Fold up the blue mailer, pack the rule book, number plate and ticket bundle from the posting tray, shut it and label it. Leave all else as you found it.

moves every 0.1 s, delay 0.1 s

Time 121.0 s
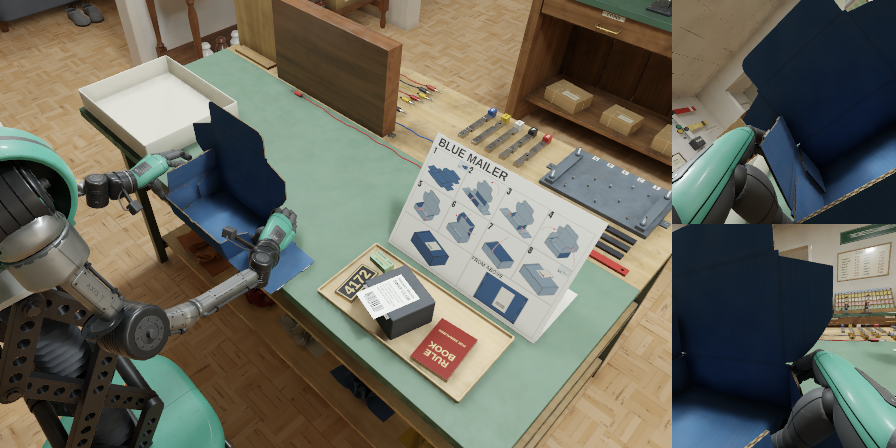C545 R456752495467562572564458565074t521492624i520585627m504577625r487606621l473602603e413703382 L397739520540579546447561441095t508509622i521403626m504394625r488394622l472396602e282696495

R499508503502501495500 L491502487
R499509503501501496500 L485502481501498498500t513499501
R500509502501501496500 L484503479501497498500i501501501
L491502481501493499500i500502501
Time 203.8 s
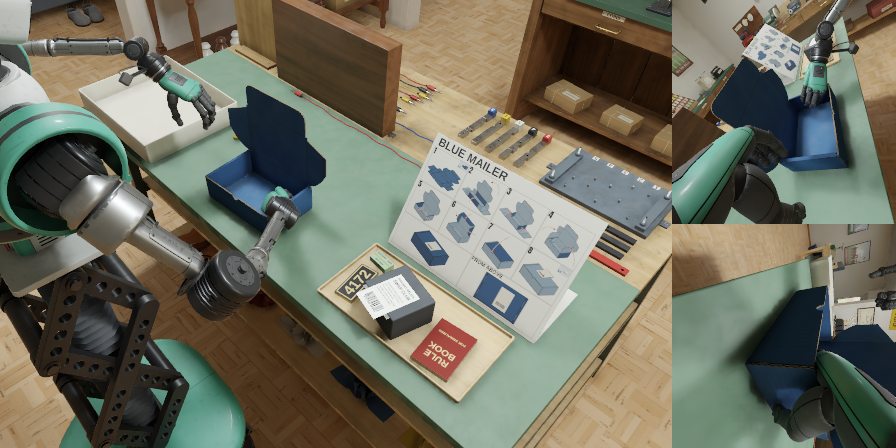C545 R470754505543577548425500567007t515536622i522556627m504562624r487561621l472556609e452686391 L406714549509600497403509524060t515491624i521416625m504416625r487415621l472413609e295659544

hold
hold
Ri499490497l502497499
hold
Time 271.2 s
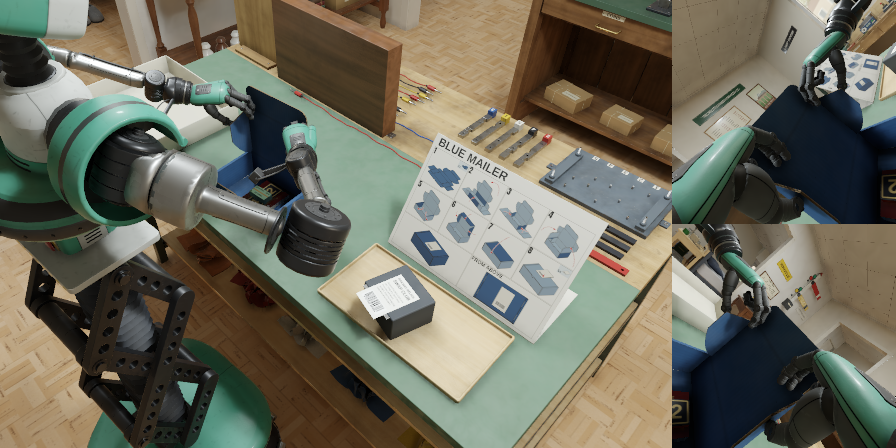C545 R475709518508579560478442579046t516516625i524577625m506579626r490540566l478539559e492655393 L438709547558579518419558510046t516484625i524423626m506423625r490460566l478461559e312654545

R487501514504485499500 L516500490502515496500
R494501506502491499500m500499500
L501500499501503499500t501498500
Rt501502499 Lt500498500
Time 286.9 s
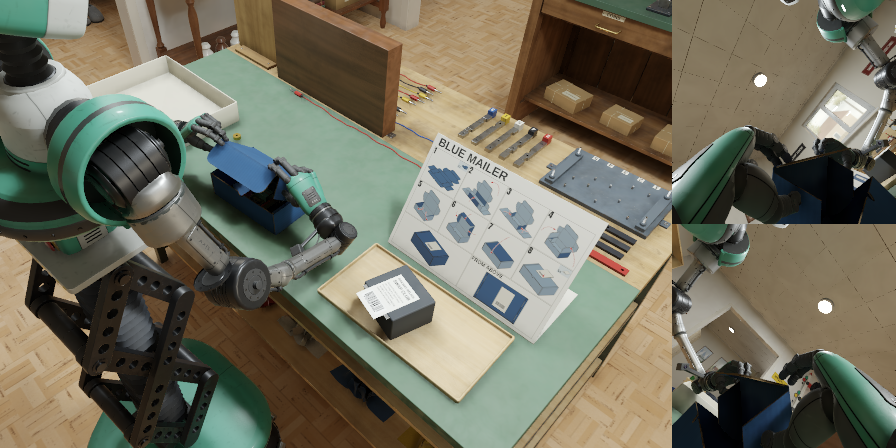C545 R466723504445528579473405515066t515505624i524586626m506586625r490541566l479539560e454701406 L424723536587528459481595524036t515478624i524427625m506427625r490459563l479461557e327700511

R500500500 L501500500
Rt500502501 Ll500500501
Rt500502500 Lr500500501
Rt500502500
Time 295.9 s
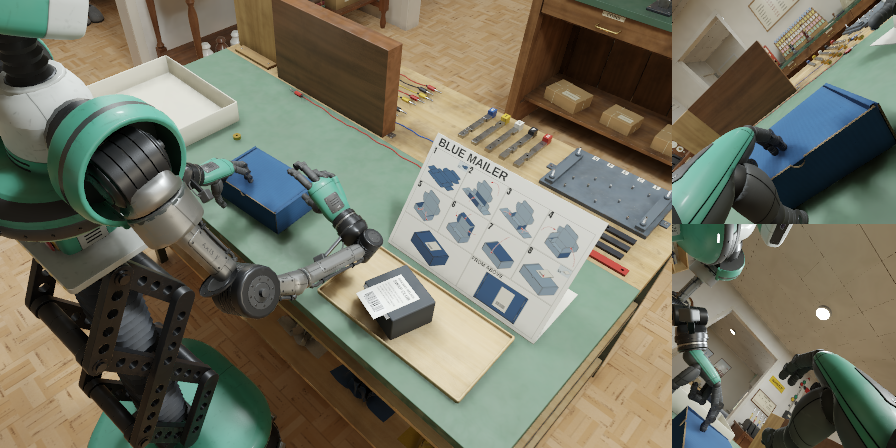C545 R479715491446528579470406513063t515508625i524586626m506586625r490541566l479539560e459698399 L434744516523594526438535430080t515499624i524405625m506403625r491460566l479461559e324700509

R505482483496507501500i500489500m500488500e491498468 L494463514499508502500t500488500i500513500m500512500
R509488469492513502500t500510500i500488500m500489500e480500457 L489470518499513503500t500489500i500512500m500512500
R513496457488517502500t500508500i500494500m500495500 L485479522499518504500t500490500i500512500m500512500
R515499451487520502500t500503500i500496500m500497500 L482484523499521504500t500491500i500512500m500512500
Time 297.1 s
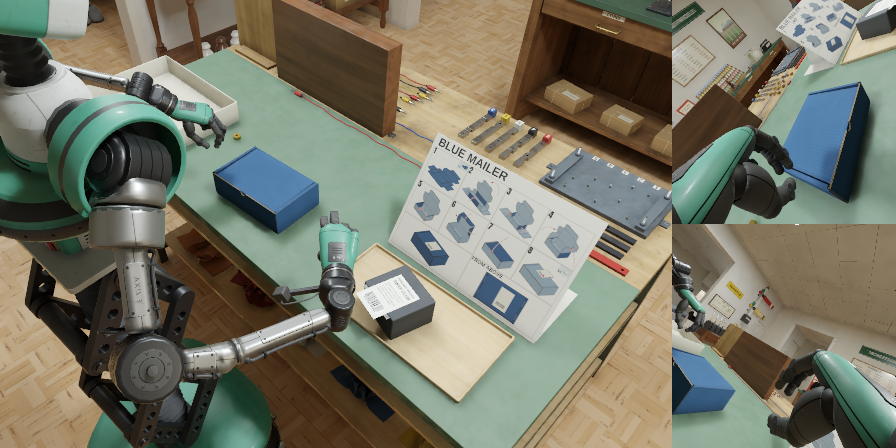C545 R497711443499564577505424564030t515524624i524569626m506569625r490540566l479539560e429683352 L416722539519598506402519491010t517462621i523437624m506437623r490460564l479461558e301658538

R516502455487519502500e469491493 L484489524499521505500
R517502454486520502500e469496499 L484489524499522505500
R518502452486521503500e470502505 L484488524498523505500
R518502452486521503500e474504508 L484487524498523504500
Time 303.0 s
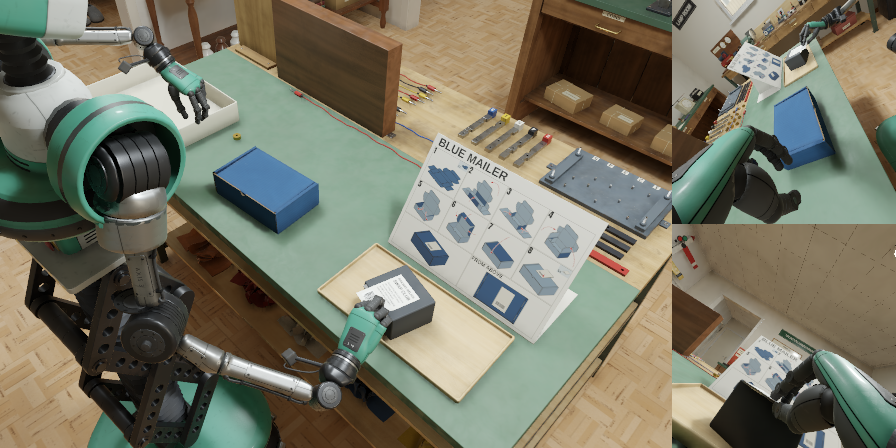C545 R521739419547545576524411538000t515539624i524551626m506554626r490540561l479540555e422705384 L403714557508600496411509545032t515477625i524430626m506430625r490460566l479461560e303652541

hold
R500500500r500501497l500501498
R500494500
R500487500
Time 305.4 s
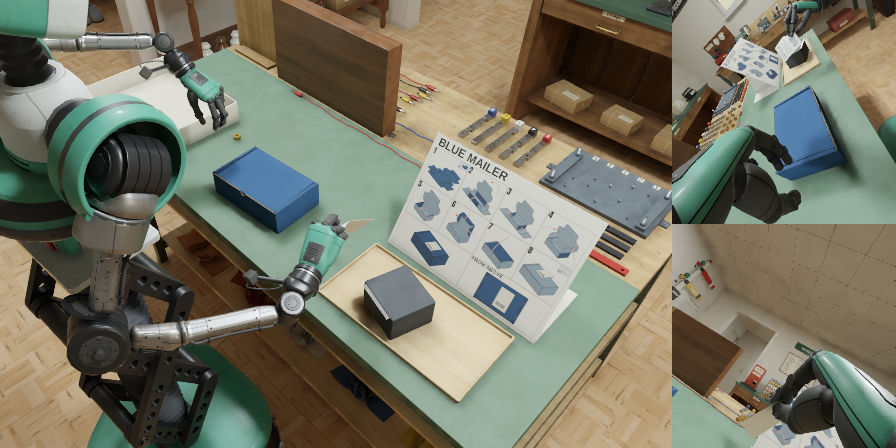C545 R496714455537546581519411541000t514538625i523545624m506550623r490543556l478542551e402698374 L416717554505600497412506546032t515477625i524430626m506430625r490460566l479461560e313657545

R472499545500495500500e506500496 L515503497501501501500
R472499545501495499500e508502499 L515503496
R472499545500495500500e506504505 L516503496500501501500
R472499545500495500500e505507511 L515504496
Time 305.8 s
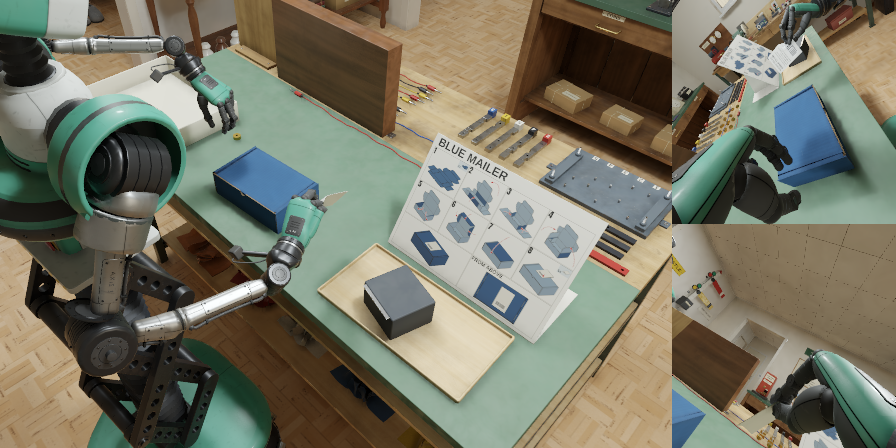C545 R485714474531545584516411542000t514538625i523545624m506550623r490543556l478542551e404698373 L422719553504600498412504547032t515477625i524430626m506430625r490460566l479461560e319659546

R472498546500495500500e509507510 L515504497501500501500
R472498546500495500500e513508509 L515504497501500501500
R472499545500495500500e513508513 L515503497
R472500544500495500500e509510518 L515504496501501501500
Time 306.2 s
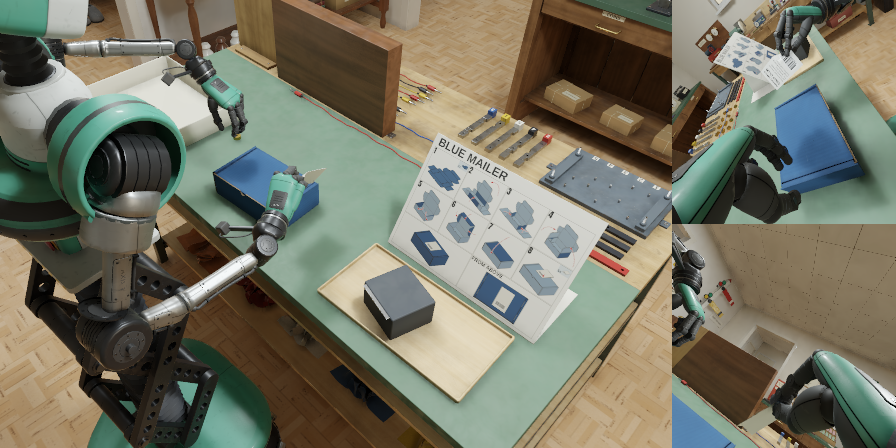C545 R473714494526545585513411544000t514538625i523545624m506550623r490543556l478542551e407700378 L428721551502600499412502548032t515477625i524430626m506430625r490460566l479461560e326661547

R472499545500495500500e508510522 L515503497
R473499545500495500500e507510525 L515504496
R475501542500496500500e506508526 L514503497500500501500
R478506537500496500500t505512496i499496498m499495497 L512503497
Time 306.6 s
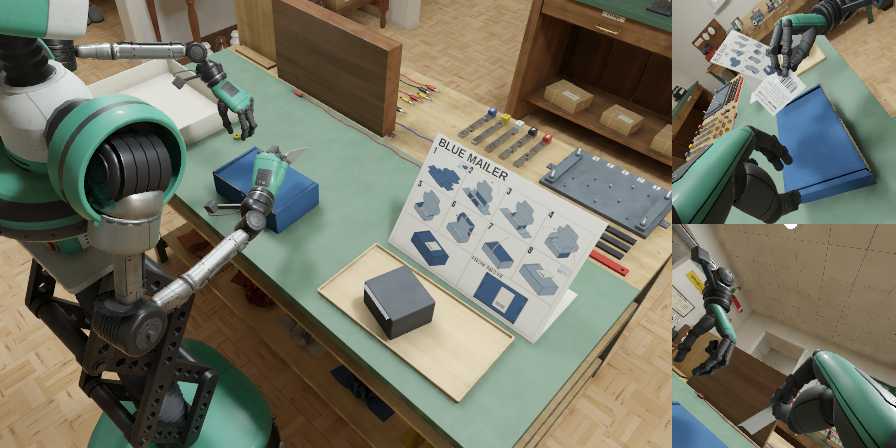C545 R462714512520545587510411544000t514538625i523545624m506550623r490543556l478542551e410704386 L434722550501600499413501548032t515477625i524430626m506430625r490460566l479461560e332663547

R484514525500497500500 L508502498
R491520514e495502516 L504501499501500500500
R496516505 L502500499
hold
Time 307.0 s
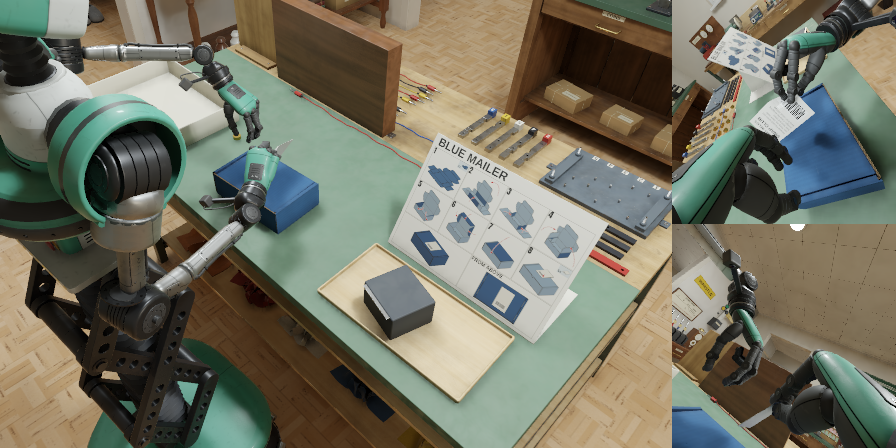C545 R456720522517545587509411544000t514538625i524545624m506549623r490543556l478542551e409706396 L437723549500600500413500549032t515477625i524430626m506430625r490460566l479461560e336663547

hold
hold
R495500500501500506500
R491500499502500513500e497499496
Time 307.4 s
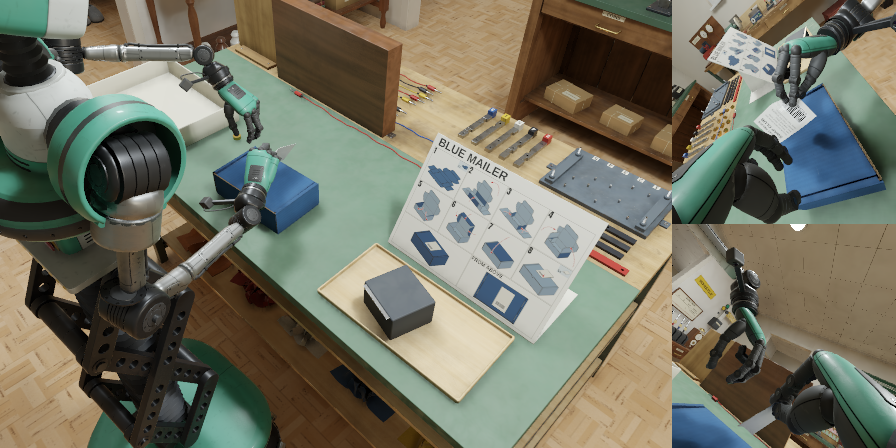C545 R456721522517545587509411544000t514538625i524545624m506549623r490543556l478542551e409706396 L438723549500600500413500549032t515477625i524430626m506430625r490460566l479461560e336663547

R490503497503500515500e498499494
R493508495503500514500
R496513492502500513500 L500499500
R498517490502500513500e496498496
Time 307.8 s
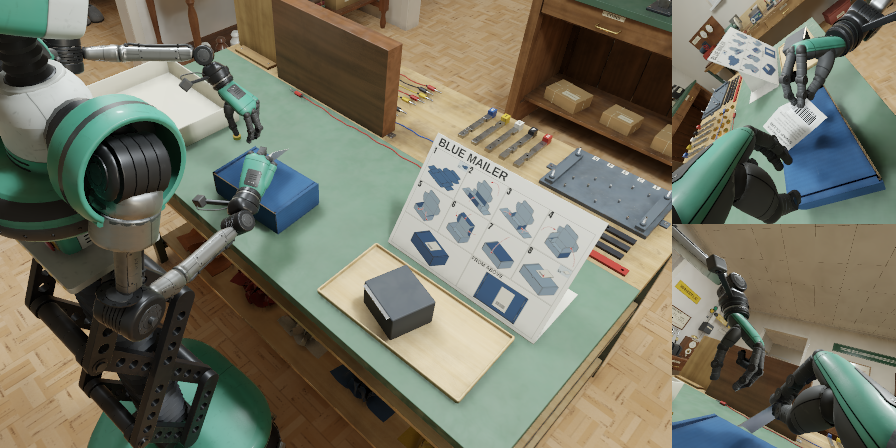C545 R452723520508544589527413541000t514538625i524545624m506549623r490543556l478542551e407706395 L437723549500600500413500549032t515477625i524430626m506430625r490460566l479461560e336663547

R499517490502500510500e499499496
R500517490501500507500e501500497
R501517491e501500498
R501516493500500501500
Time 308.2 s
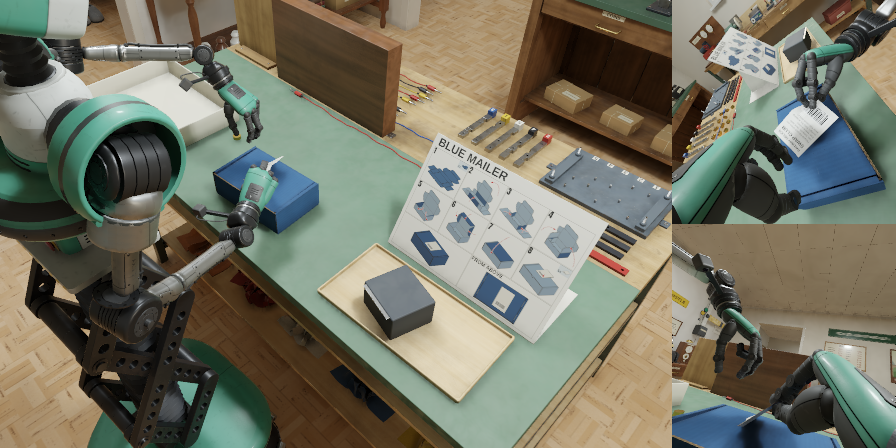C545 R451730516502543590538416539000t514538625i524545624m506549623r490543556l478542551e406705393 L437723549500600500413500549032t515477625i524430626m506430625r490460566l479461560e336663547

R500509496
hold
R500500500
R500500500
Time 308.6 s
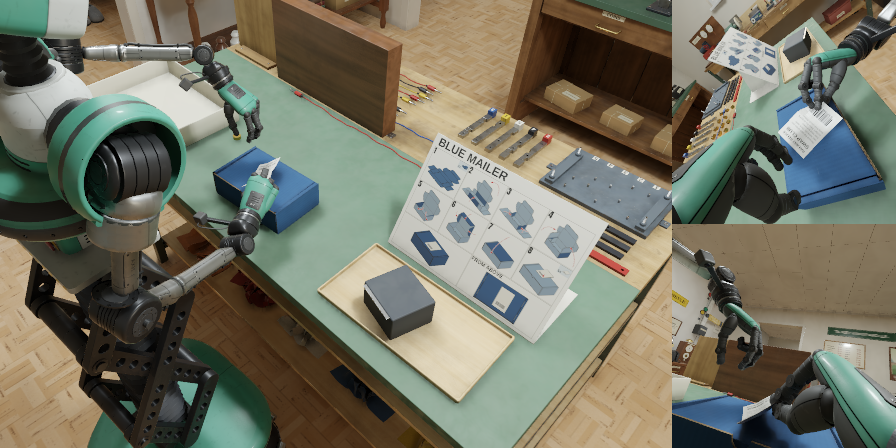C545 R451734515502543590539416539000t514538625i524545624m506549623r490543556l478542551e406705393 L437723549500600500413500549032t515477625i524430626m506430625r490460566l479461560e336663547

hold
hold
hold
hold
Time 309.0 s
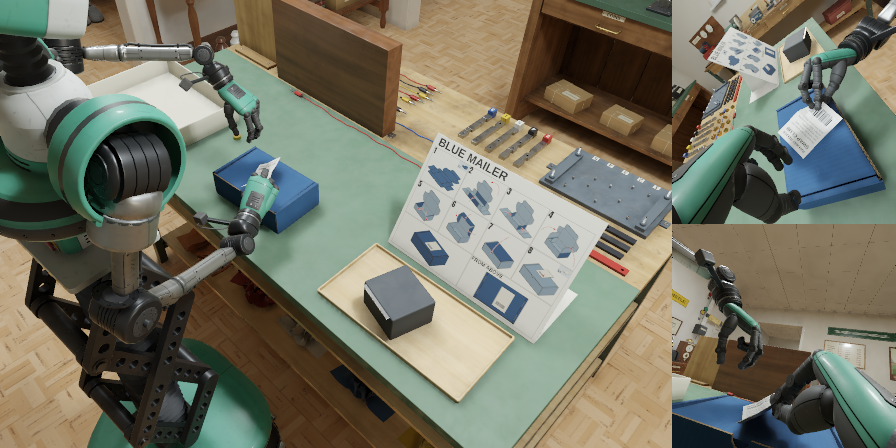C545 R451734515502543590539416539000t514538625i524545624m506549623r490543556l478542551e406705393 L437723549500600500413500549032t515477625i524430626m506430625r490460566l479461560e336663547

hold
R500495500
R500492500
R500493500
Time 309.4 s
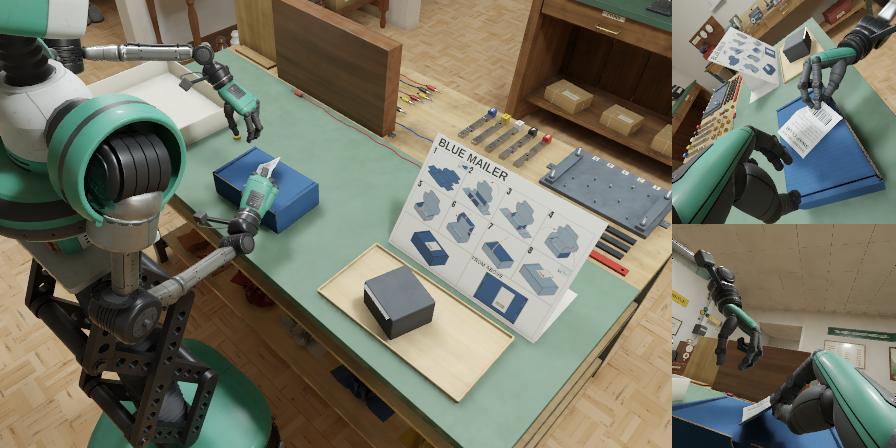C545 R451732515502543590539416539000t514538625i524545624m506549623r490543556l478542551e406705393 L437723549500600500413500549032t515477625i524430626m506430625r490460566l479461560e336663547

hold
hold
hold
B500503496
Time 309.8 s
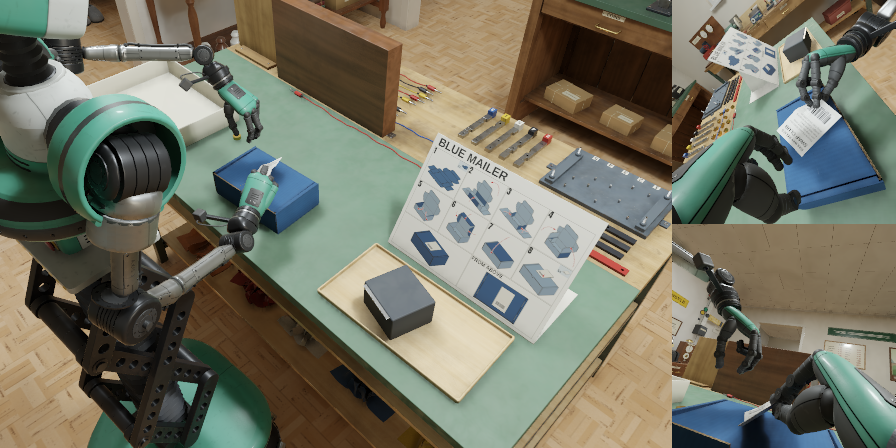C545 R451731515502543590539416539000t514538625i524545624m506549623r490543556l478542551e406705393 L437723549500600500413500549032t515477625i524430626m506430625r490460566l479461560e336663547

B501511484
B502523468
B504534452
B505543440
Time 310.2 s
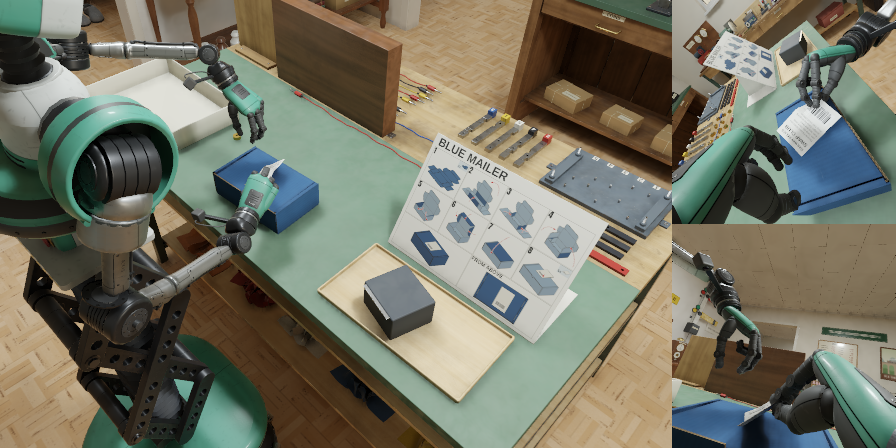C545 R452731514507543590541416536000t514538625i524545624m506549623r490543556l478542551e401705395 L440723549500600501416499554032t515477625i524430626m506430625r490460566l479461560e338663552

Rt506512496i498496498m499494497 B506548431
B506550429
B506548431
B505543439
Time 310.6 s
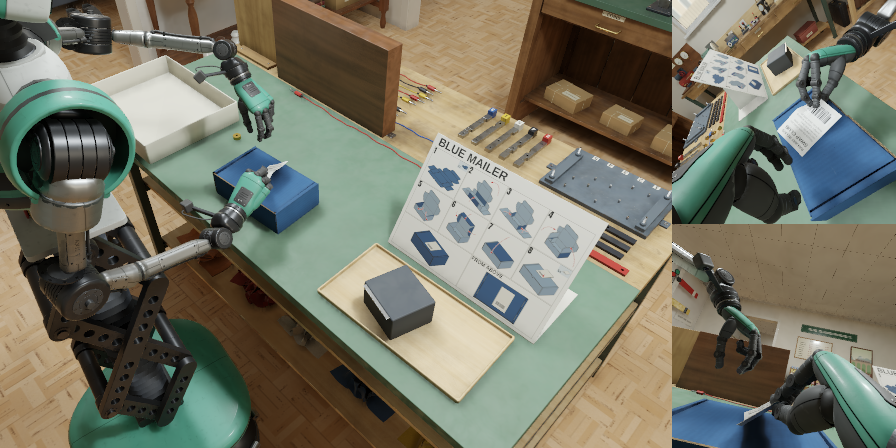C545 R451731515525543587547416528000t515537625i523545624m505548623r490543556l478542551e380705406 L446723551500600500428500569032t515477625i524430626m506430625r490460566l479461560e347663572

Rm501496498 B504534450
B502524466
B501512483
Rt504509497i498497499m499498498
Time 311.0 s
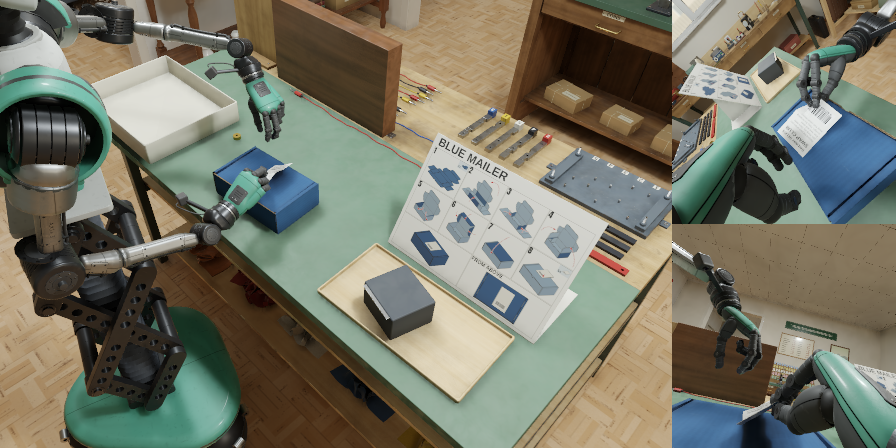C545 R451731515535543583550416522000t515537625i523545624m506548623r490543556l478542551e365705417 L451723552500600500437500578032t515477625i524430626m506430625r490460566l479461560e356663586

hold
hold
Rt503509498m500498499
hold
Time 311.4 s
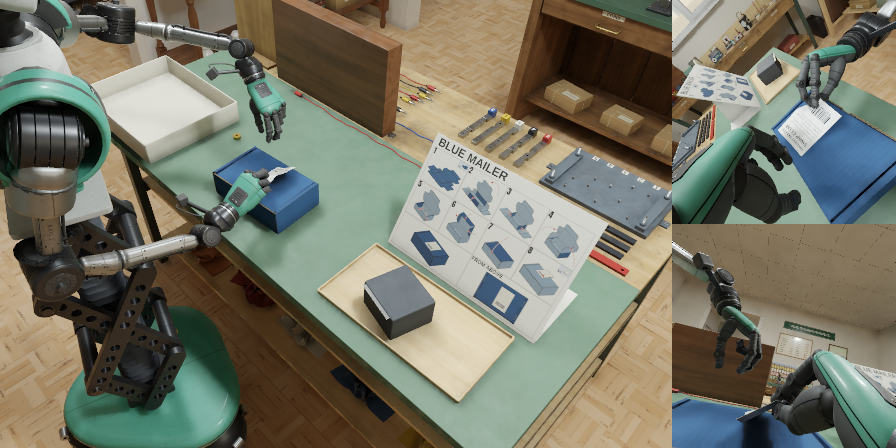C545 R452731513536543583550416521000t515538624i522547624m505549622r490543556l478542551e364705417 L452723550500600500437500578032t515477625i524430626m506430625r490460566l479461560e357663587

hold
hold
hold
hold
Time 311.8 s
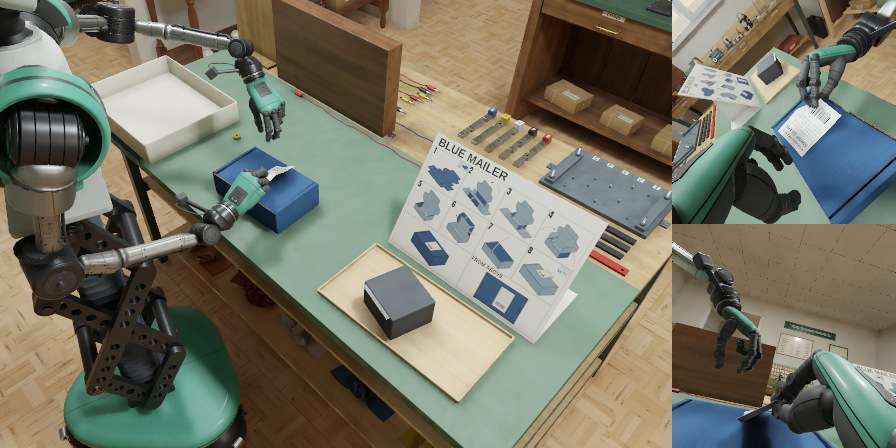C545 R452731514536543583550416522000t515538625i523547625m506549623r490543556l478542551e364705417 L452723551500600500437500578032t515477625i524430626m506430625r490460566l479461560e357663587

hold
R500501501503500504500
R501503501507500507500
R502505500508500508500e504501503
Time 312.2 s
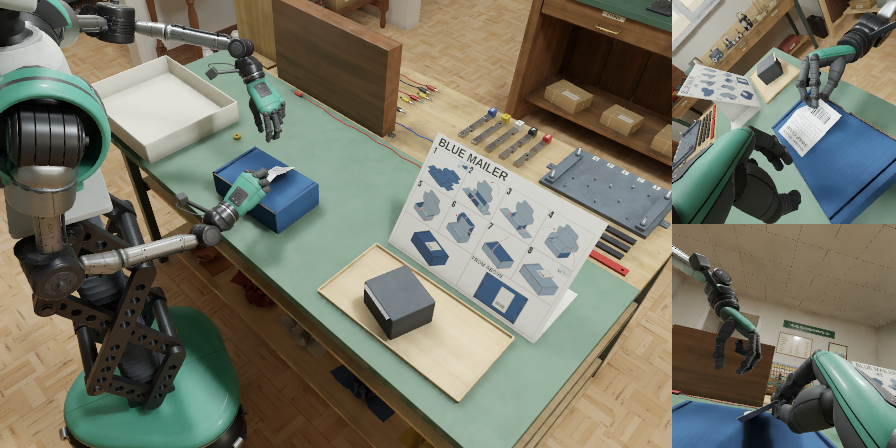C545 R452732514534542584553418519000t515538625i523547625m506549623r490543556l478542551e364705418 L452723551500600500437500578032t515477625i524430626m506430625r490460566l479461560e357663587

R502505500507500508500e505501501
R501506500506500507500e505501500
R501506500506500506500e504502501
hold
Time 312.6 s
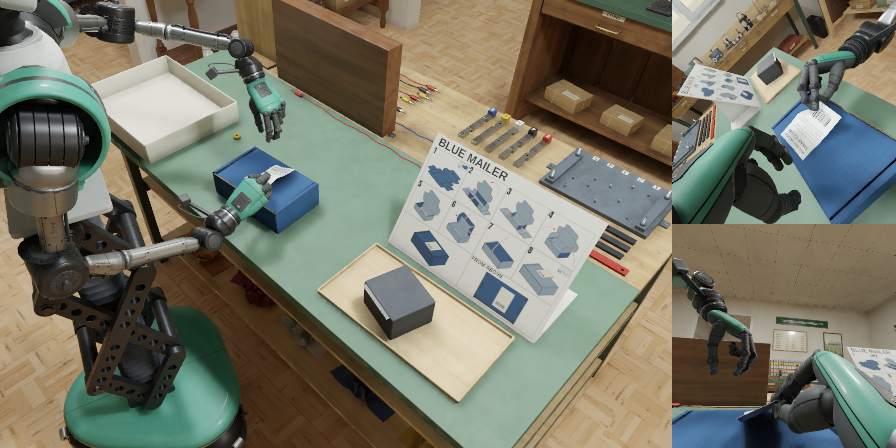C545 R452734514530536588562422511000t515538625i523547625m506549623r490543556l478542551e366706419 L452723551500600500437500578032t515477625i524430626m506430625r490460566l479461560e357663587

hold
hold
hold
L507506488500492500500
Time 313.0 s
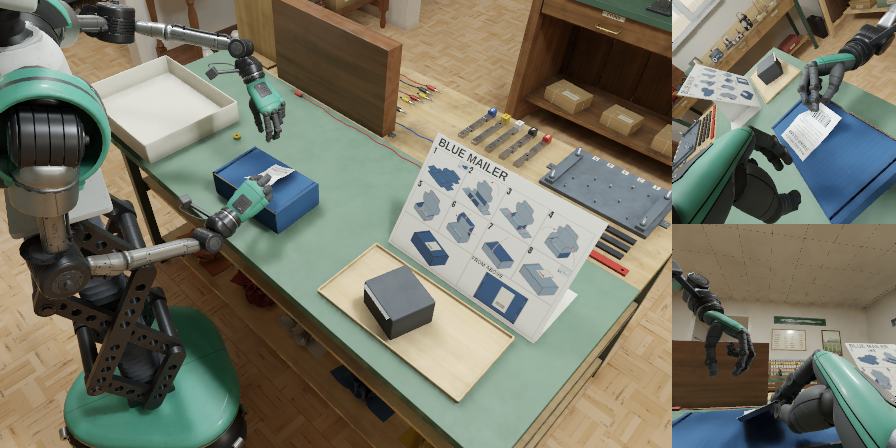C545 R452734514529535589563423509000t515538625i523547625m506549623r490543556l478542551e366706419 L452723551500600500437500578032t515477625i524430626m506430625r490460566l479461560e357663587

L513512477500485500500
L516516469501481501500
Rt502508497i499494497 L517516469501481501500
L516516471501481500500
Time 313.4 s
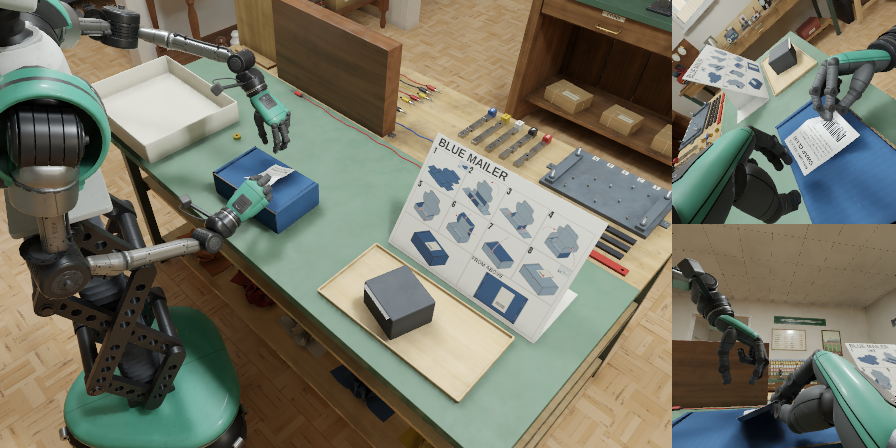C545 R452734514529535589563423509000t515538625i523547625m506549623r490543556l478542551e366706419 L457728542499600501423499563032t515477625i524430626m506430625r490460566l479461560e360665585

L514517475501483500500
L510521481501488500500
L506523489500493499500
R500500500 L502520496500497499500
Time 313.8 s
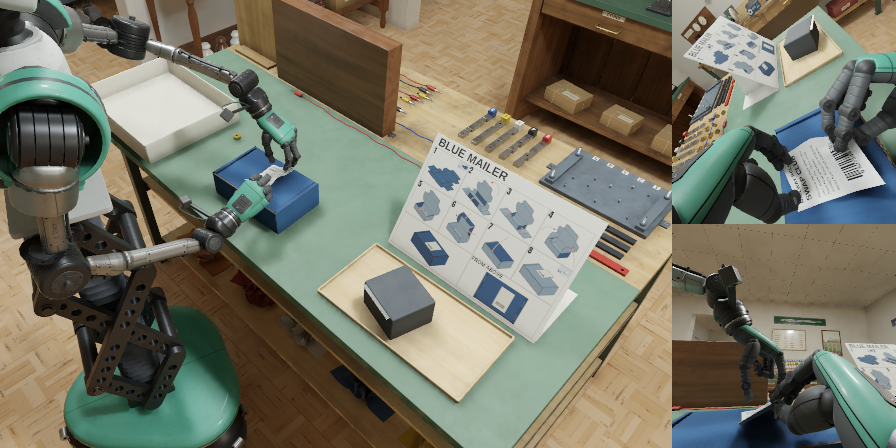C545 R452734514529535589563423509000t515538624i524546624m506549623r490543556l478542551e366706419 L462735533498600501411498546032t515477625i524430626m506430625r490460566l479461560e366670579

L500513499
Rt503509498i497493498 L499508501
Rt503511497i497492497m500497499 Li500498500m500498501
hold
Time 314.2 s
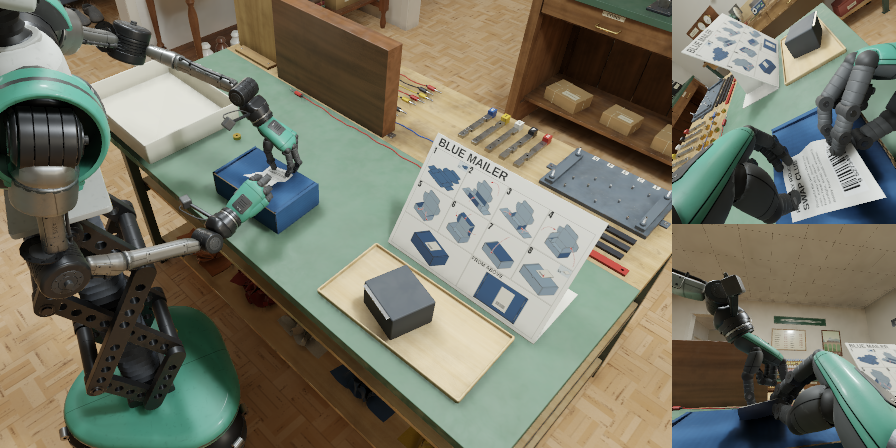C545 R452735514530535589563423509000t515538624i523547625m506549623r490543556l478542551e367706419 L463738532500600500411500545030t515477625i524431625m506432624r490460566l479461560e366672577

Ri497491496m500496498 Lm500497502
Rt502509497i497494497m500497498 Li500497500m500496502
Rt501503499i499498499m500499499 L498506502500500500500
R499498500t500499500i500501500m500501500 Lm500495503
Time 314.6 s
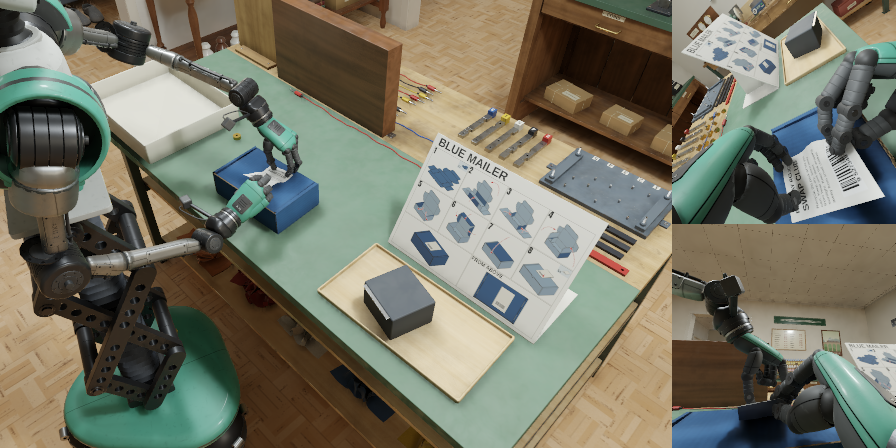C545 R453735514530535589563423509000t514538625i523547624m506548623r490543556l478542551e367706419 L463739532500600500411500545031t515477625i523431625m506432624r490460566l479461560e366672577

Ri501501501m500502501 L498505502499500499500i501497501
R500498500t501498500i500502501m500503501 L498505502499500498500i500500501m500495503
R500498500t501498500i500503501m500504501 L498505502499500498500i500501500m500494502
R499498498t501495499i500507500m500507500r500499501l500499501 L498505501499500498500
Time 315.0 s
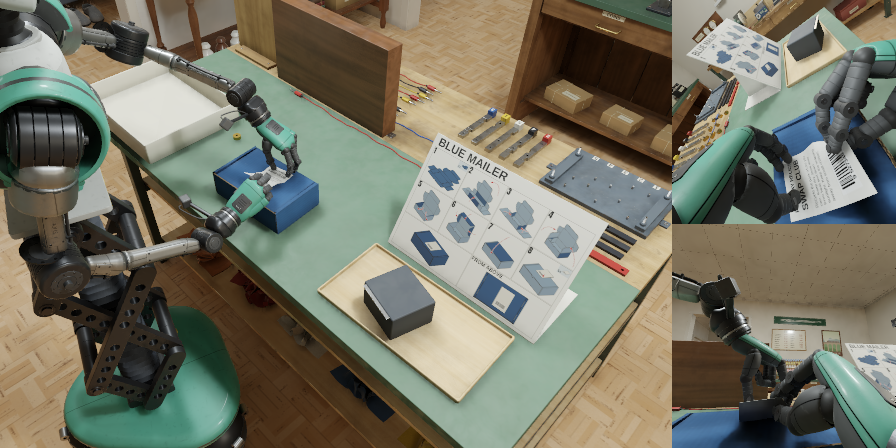C545 R452734514530535589563423509000t514535625i524549625m506551623r490543556l478542551e366706419 L462738532503600498411504545032t515476624i524428626m506431626r490460566l479461560e364673578

R496498493t502490499i500514501m500513501r500500503 Lt499501500
R492498486t502490499i500515500r500499504l501498505
R488496480t502491499r500497505l501499504 Lm500501499
R485495476500500501500t501498500m500503501r500498506 Lt496502500
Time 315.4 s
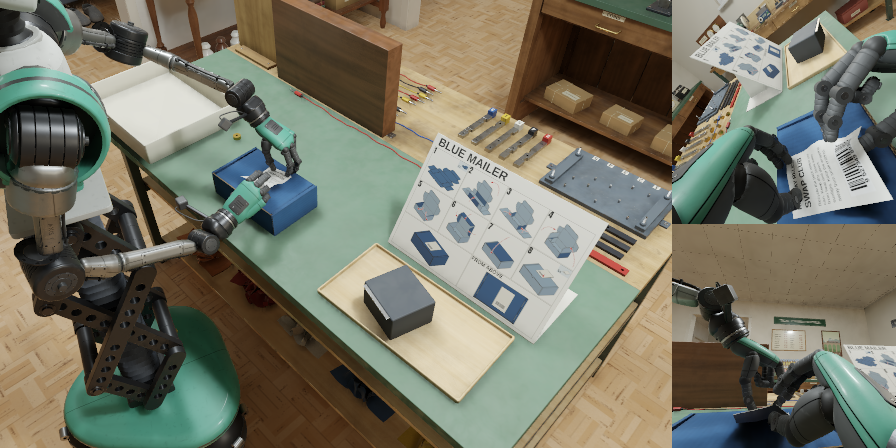C545 R450733511529535589563423510023t515525624i524563626m506563624r490542559l478540554e365705417 L462738532504600497411505545033t518476624i524429625m506426627r490460566l479461560e363673578

R482488472t500503501l501499503e481488474 Lt496502500m500502499
R481483470t500505501r500501503e479484470 Lt496502500m500502499
R486487479r500500502l500499503e485488479 Lt498499500i500501500m500503499
R495495492 Lt499493499i500504500m500505499r500500498l500499498
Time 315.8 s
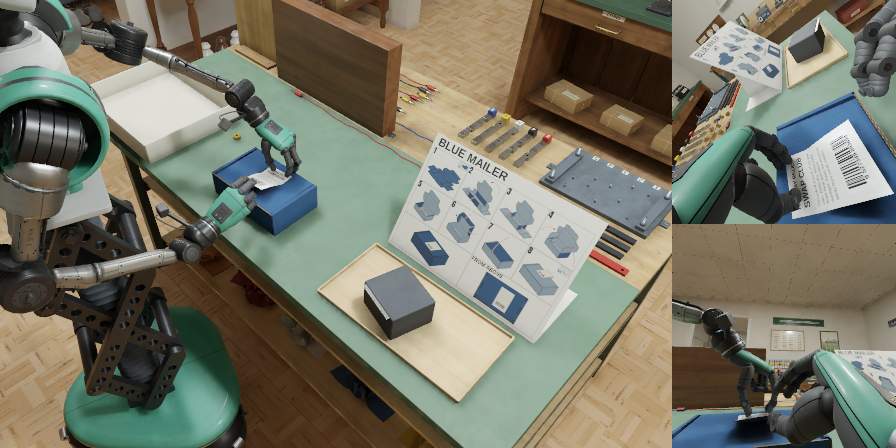C545 R442728499529536589563423510024t516526625i524565626m506565625r490541565l479539558e356700406 L462738532504600497411505545032t517475624i524429625m506428625r490460566l479461560e363673578

L500505502t499487497i499507499m500507498r500500497l501500497
Lt499486497m500506498l501499497
L501505501500500499500t499492498i500503499m500502499r500500497l501499497
Lt499511503i501494501m500495502r500500502l500500502
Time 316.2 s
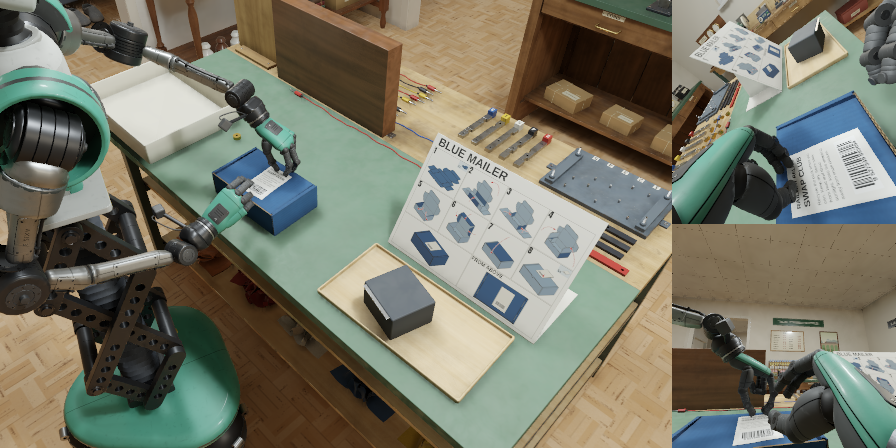C545 R442727499529535589563423510022t516528625i524565626m506565625r490540566l479539559e355699404 L462739532505600497411505545013t516464621i523435624m506436623r490460563l479460557e363673578

Li501492501m500494502r500500502l500501503
Lt499516504i500491502r500499503
R501500501 L498504502t498516503i500497501r500500502
Lt498517502i500501500l500500501
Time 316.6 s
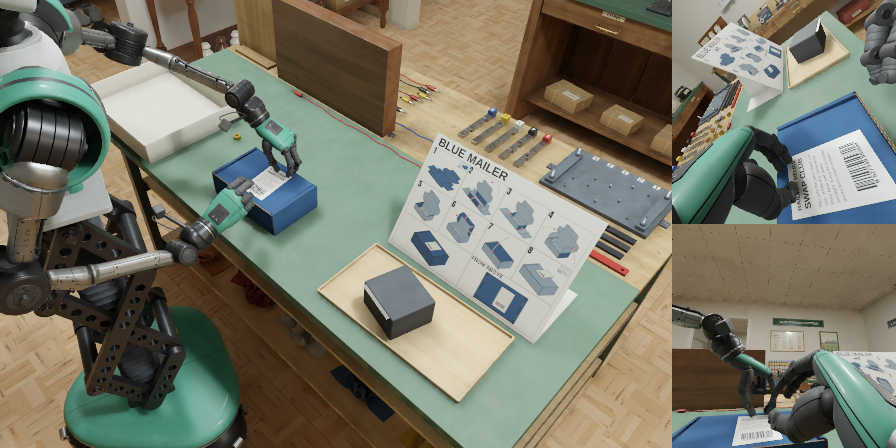C545 R442727499529535589563423510022t516528625i524565626m506565625r490540566l479539559e355699404 L463739532506600497411506545024t516468623i524428626m506430625r490460565l479461559e363673578

Lt498517502
Lt498516502
R502499497498499498500 L495503500501504501500t498516502
R506497492495497495500 L491499498501511502500
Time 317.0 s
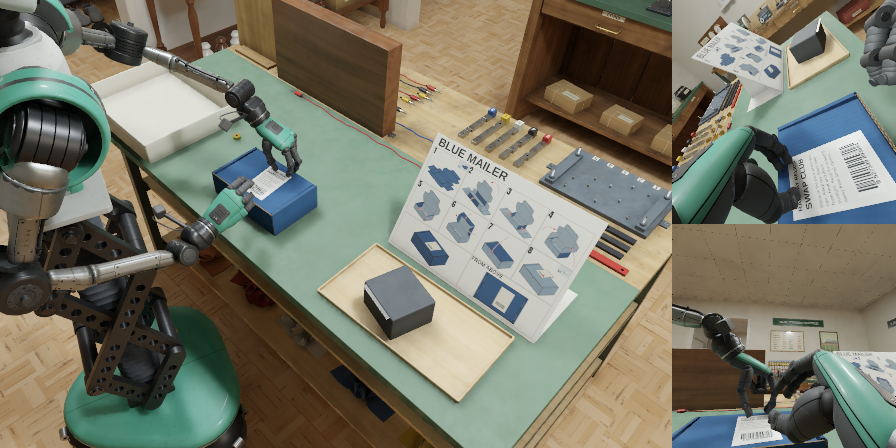C545 R442727499529535589563423510022t516528625i524565626m506565625r490540566l479539559e355699405 L463738532505600497411506545030t516475624i524429625m506430625r490460566l478461560e363673578

R510494488492495493500 L488496494501515503500t498512501e502490505
R512493486490494492500 L488495490501513502500t499505500
R513493484489493491500 L489497487501509501500t501493499
R513492482488492490500e522494474 L489503487t501489499
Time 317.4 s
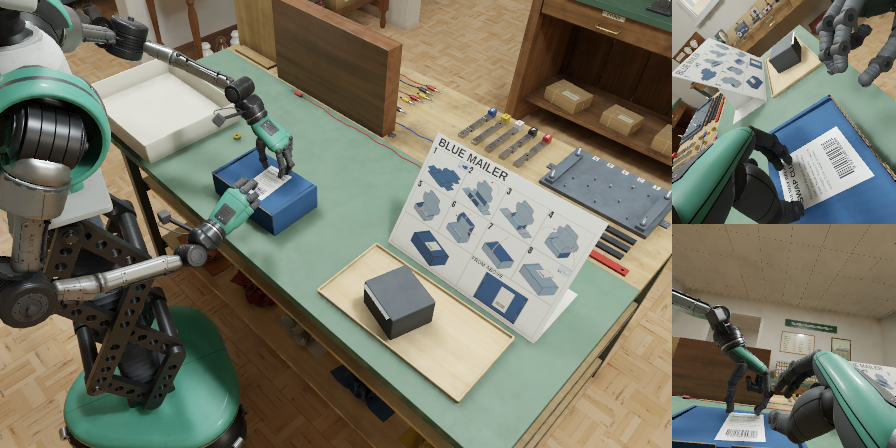C545 R446725494527543586554419523022t516528625i524565626m506565625r490540566l479539559e361699397 L458737529502600499420502560044t514488625i524429625m506430625r490460566l478461560e364670580

R514491481487492490500e520493476 L491505490
R513492481487492490500e522491475 L494504494
R514493482488492490500e527488471 L495500495t500498500
R514492482488492489500e530484471 L494494493
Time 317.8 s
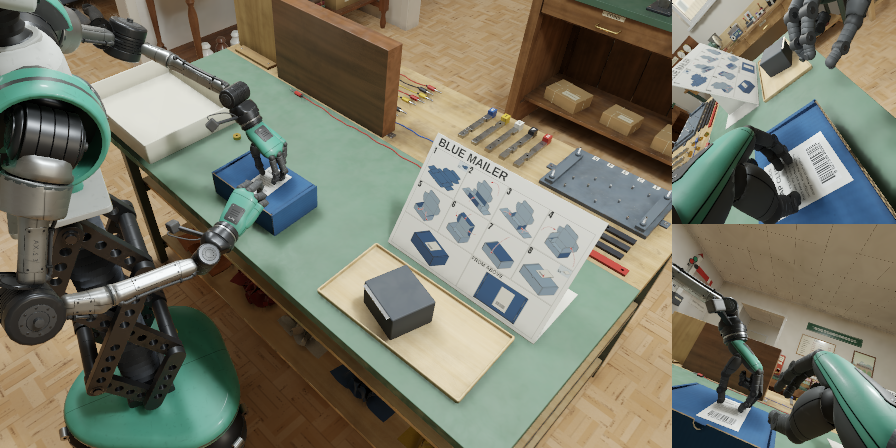C545 R452722486524554580538419544022t516528625i524565626m506565625r490540566l479539559e370696386 L455739525502600499421502561034t515478624i524429625m506430625r490460566l478461560e363671580

R513492483488493490500 L492494490
R511492485489494491500 L490499487
R508495489493496494500 L490505488
R504498495497498497500 L493507493
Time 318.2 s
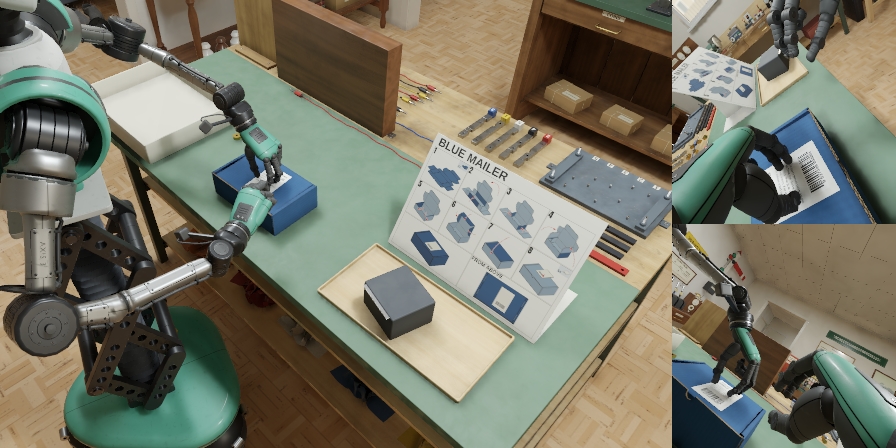C545 R457719479525564573523423559022t516528625i524565626m506565625r490540566l479539559e381689375 L451738521502600499421502561033t515477624i524429625m506430625r490460566l478461560e361671580

R501499499499499499500 L496503496
L496495495
L493492491
L489495487
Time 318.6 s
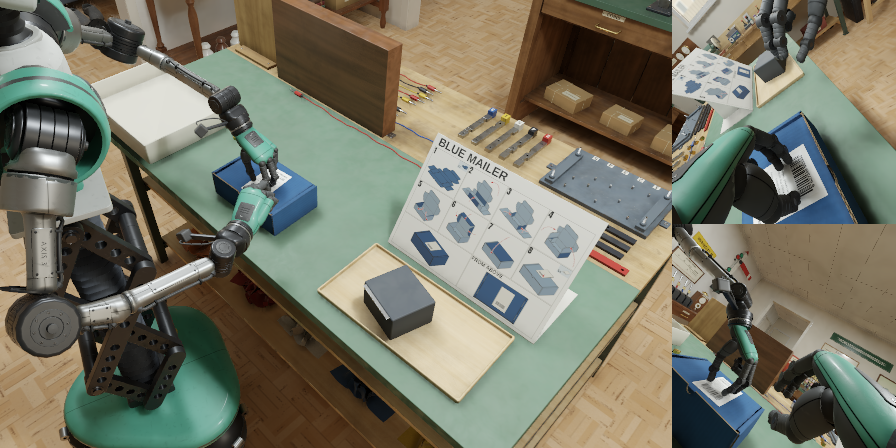C545 R457719479525564572521423561022t516528625i524565626m506565625r490540566l479539559e383687373 L449737519502600499421502561033t514477624i524429625m506430625r490460566l478461560e361672580

L489503486
L493510491
L497511496
hold
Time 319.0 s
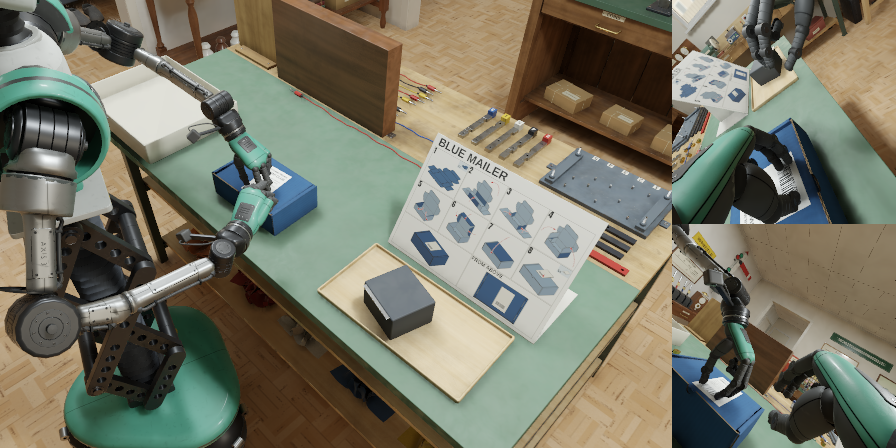C545 R457719478525564573521423561022t516528625i524565626m506565625r490540566l479539559e383687373 L446739514502600499421502561033t514478624i524429625m506430625r490460566l478461560e359674580

Lt501499500
hold
Lt502499500
L500504501500500501500
L501505500501500501500t502498500
L501505500501500502500
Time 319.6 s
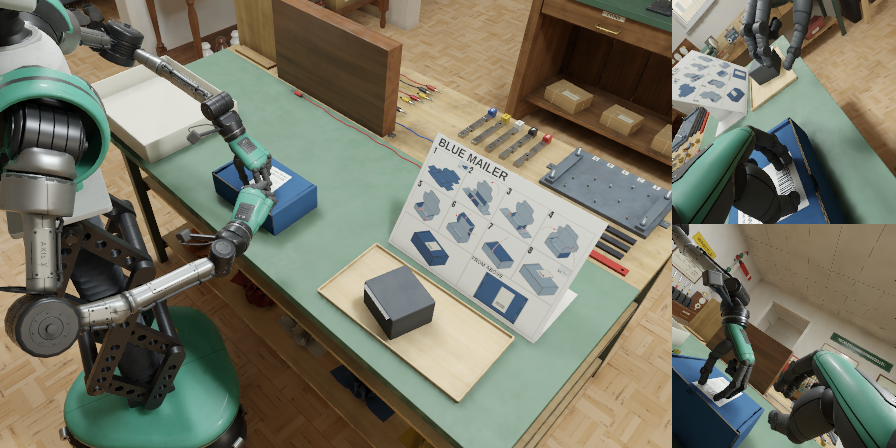C545 R457719478525564573521423561022t516528625i524565626m506565625r490540566l479539559e383687374 L446739514501600499421501561033t514478624i524429625m506430625r490460566l478461560e360674579

L500506500501500502500
L500506500501500502500
L500506501t501498500m500498501
hold
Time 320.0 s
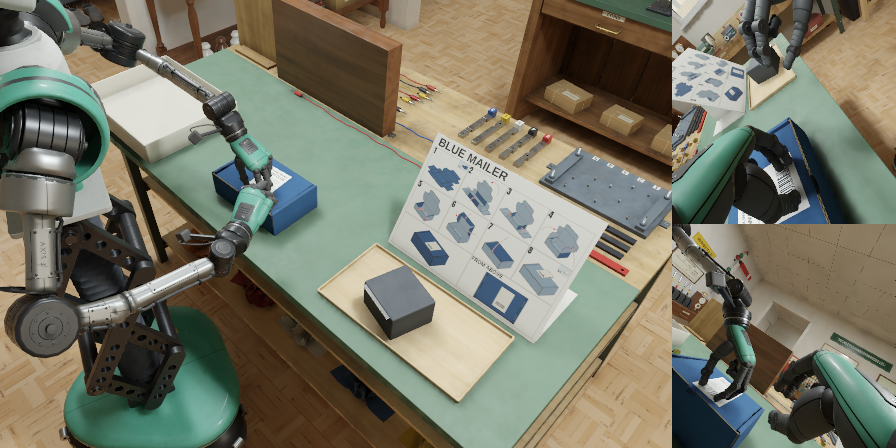C545 R457719478525564573521423561022t516528625i524565626m506565625r490540566l479539559e383687374 L446739514500600501421499562031t515477624i524431625m506431624r490460566l478461560e361674579

Li500498501m500497502
Lm500496502
L500502502
L500496503i500497501m500495502
L505493508500500500500t499501500
L512494514i500499500
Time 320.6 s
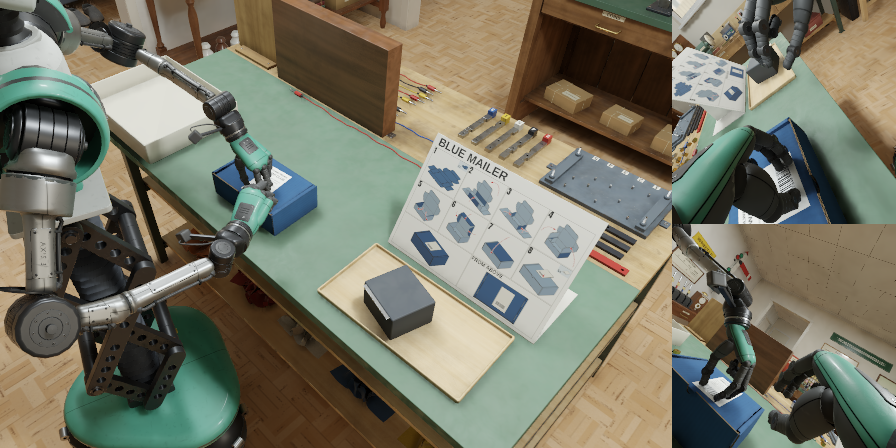C545 R457719478525564573521423561022t516528625i524565626m506565625r490540566l479539559e383687374 L446739514499600501421499562031t516475624i524429626m506429626r490460566l478461560e361674579

L513501516i500501500m500502499
L508509509500500501500
L503510503
L500507501
